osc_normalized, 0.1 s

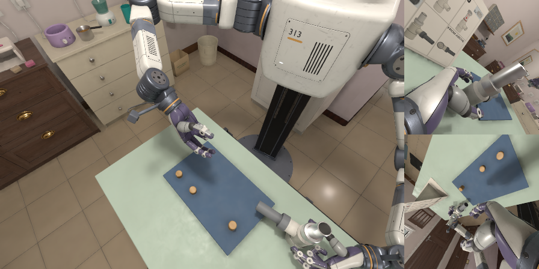R 496 -99 1078, 2 100 4, 6 4 -100, 67, tips 15 6 124, 23 87 125, 6 88 125, -10 40 66, -21 39 59. L 511 240 884, -16 -98 -14, -98 14 11, 81, tips 14 2 124, 24 -93 125, 6 -94 126, -10 -41 61, -21 -40 55. Base. Camera 720 55 1529, -44 -35 -83, -57 82 -4

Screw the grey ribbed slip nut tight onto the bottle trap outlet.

[0.000, 0.000, 0.000, 0.000, 0.000, 0.000, -0.40, 0.000, 0.000, 0.000, 0.000, 0.000, 0.000, 0.000, 0.000, 0.000, 0.000, 0.000, 0.000, 0.000, 0.000, 0.000, 0.001, 0.004, -0.001, 0.000, 0.000, 0.000, -0.65, 0.003, -0.007, -0.003, 0.000, 0.000, 0.000, 0.000, 0.000, 0.000, 0.000, -0.001, 0.008, 0.000, 0.000, 0.000, 0.000, 0.000, 0.000]
